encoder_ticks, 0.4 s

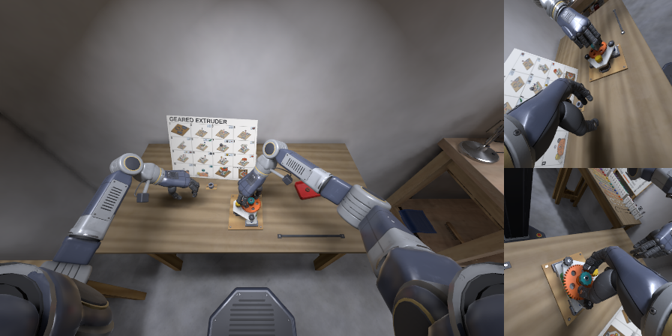R joints 12 57 -70 54 89 -84 -91, 469 4 101, 0 0 -100, -58 82 0, 35, tips 15 22 124, 24 72 125, 6 72 125, -10 40 66, -21 39 60. L joints 65 47 -71 81 77 -80 -65, 477 259 127, 0 0 -100, -35 94 0, 39, tips 15 -20 124, 24 -74 125, 6 -73 125, -10 -40 66, -22 -39 60. Torso joints 716. Base. Head 0 50. Camera 111 1 733, 64 0 -77, 0 -100 0
2181,2692,1248,2664,3063,1095,1013,35,15,22,124,24,72,125,6,72,125,-10,40,66,-21,39,60,2786,2580,1235,2967,2925,1138,1309,39,15,-20,124,24,-74,125,6,-73,125,-10,-40,66,-22,-39,60,716,0,0,2048,2048,2617

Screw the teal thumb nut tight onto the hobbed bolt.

2027,2774,1224,2450,3105,945,680,36,15,21,124,24,72,125,6,72,125,-10,40,66,-22,39,59,2787,2579,1234,2969,2924,1138,1311,39,15,-20,124,24,-74,126,6,-73,125,-10,-40,66,-21,-39,59,716,0,0,2048,2048,2617
